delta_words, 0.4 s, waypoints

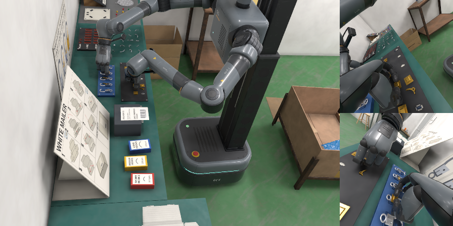R -207 1020 1309, 0 100 1, -5 1 -100, 0, tips 17 34 107, 25 55 109, 6 45 63, -14 42 56. L -64 1032 1243, 0 100 -2, 27 -2 -96, 4, tips 18 -31 108, 25 -60 109, 6 -44 75, -13 -41 67. Camera 1040, 7 69 72, 99 -11 0

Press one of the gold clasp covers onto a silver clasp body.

R down 1t501505498i500494497m500500500r500500500 L right 0 close 1t500500500i500500500m500500500r500500500
